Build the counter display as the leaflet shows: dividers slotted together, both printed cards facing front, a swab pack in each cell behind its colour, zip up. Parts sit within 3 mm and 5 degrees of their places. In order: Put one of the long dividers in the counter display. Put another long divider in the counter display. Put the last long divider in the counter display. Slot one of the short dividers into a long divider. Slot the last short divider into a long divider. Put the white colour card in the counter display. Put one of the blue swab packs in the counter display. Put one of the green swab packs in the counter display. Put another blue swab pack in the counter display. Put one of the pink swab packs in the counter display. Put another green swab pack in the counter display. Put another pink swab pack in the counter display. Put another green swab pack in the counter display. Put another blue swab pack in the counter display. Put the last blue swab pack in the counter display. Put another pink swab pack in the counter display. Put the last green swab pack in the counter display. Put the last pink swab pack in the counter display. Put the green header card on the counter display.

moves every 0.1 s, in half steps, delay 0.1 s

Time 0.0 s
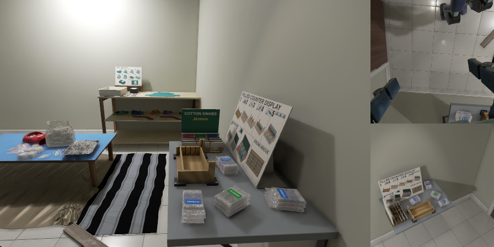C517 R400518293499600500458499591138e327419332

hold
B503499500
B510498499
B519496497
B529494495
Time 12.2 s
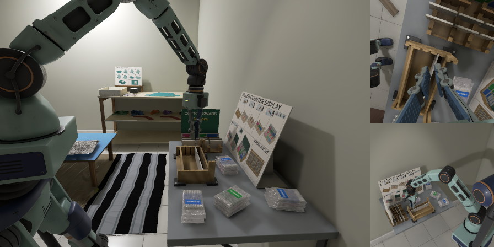C517 R510569446501600500575500567013e458445399

R494506573498428501500
R501520575501428502500
R504532576501428502500
R505538566500434500500
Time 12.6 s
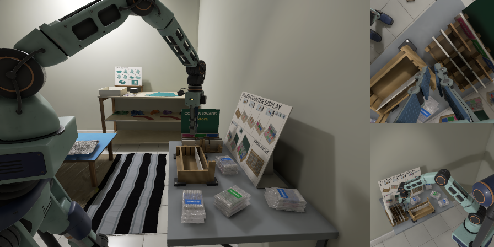C517 R510572464499600499521501598013e464456406

R504538550502444499500
R504526528502462499500
R502512511502482499500
hold
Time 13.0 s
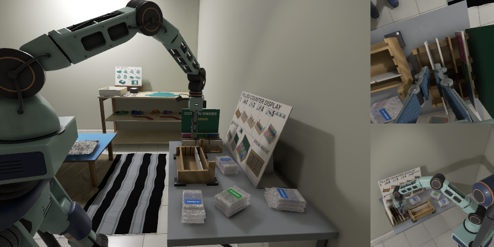C517 R511578471499600499492501600013e466463410

hold
hold
R502520499
R503538498
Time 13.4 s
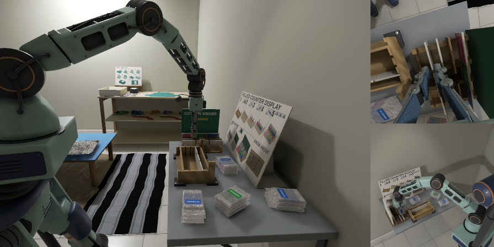C517 R511578471500600500491500600013e466463410

R503540501
R500530500
R500516500
R500508500500500500487
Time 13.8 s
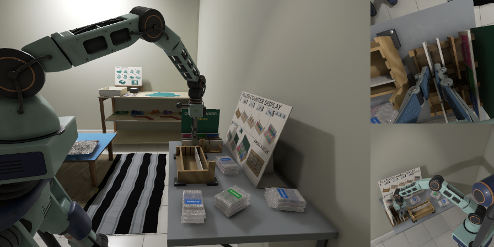C517 R511586471500600500491500600013e468468411

hold
hold
hold
hold
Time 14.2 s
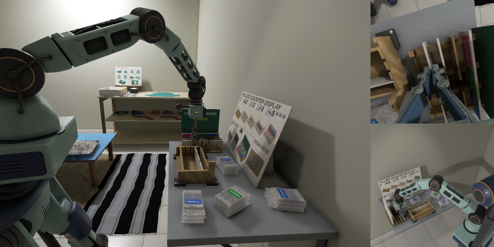C517 R511586471500600499491501600003e468468412

hold
R500496500
R500474500
R499448498500504500500
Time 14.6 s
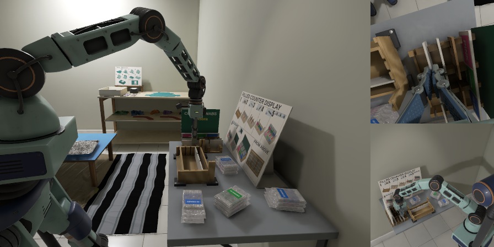C517 R511585471500600499491501600003e468468412

R491424489500524500500e483448478
R480412477500546500500
R473412458500562500500
R469422444499570503500
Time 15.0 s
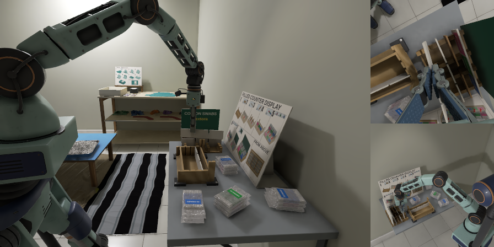C517 R508568468500600500515500599003e464457407

R474442434499576503500
R484468427498576501500
R495498425498576501500
R504520426498576501500
